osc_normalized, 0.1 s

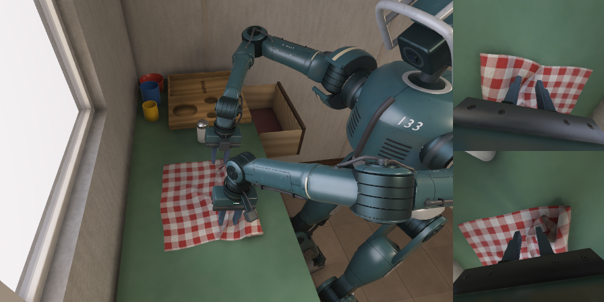R 417 -297 844, 12 -3 -99, -95 27 -12, 30. L 491 -64 848, 14 -3 -99, 95 -27 15, 30. Base. Camera 691 351 1544, -31 -66 -69, -91 41 1

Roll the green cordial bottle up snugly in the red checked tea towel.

[-0.030, 0.061, 0.094, 0.007, 0.018, -0.001, 0.45, -0.002, 0.069, 0.106, 0.007, 0.018, 0.000, 0.45, 0.000, 0.000, 0.000]
